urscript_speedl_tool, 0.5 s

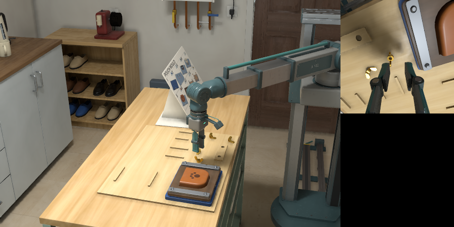R 93 905 1576, 0 100 -1, -56 -1 -83, 28. Base. Camera 996, -1 43 90, 100 2 0

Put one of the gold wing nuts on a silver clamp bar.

speedl(in_tool([-0.003, -0.007, 0.036, 0.00, -0.01, 0.01]), a=5)
rq_move(182)
set_base([0.000, 0.000, 0.000])
